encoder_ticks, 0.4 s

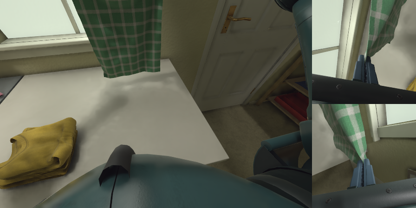R joints 120 20 -85 56 -94 93 -54, 627 -162 1195, 53 -1 -85, 85 0 53, 2. L joints 119 11 -78 48 81 -97 -54, 621 103 1211, 52 -1 -85, -85 1 -52, 2. Torso joints 299. Base. Head -14 48. Camera 105 -19 1225, 64 -16 -75, -24 -97 0
3414,2279,1083,2683,977,3107,1429,2,3404,2170,1163,2598,2969,944,1439,2,299,0,0,2048,1891,2599

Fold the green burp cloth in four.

3384,2292,1071,2711,961,3080,1446,3,3366,2198,1161,2654,2953,975,1461,0,299,0,0,2048,1891,2599
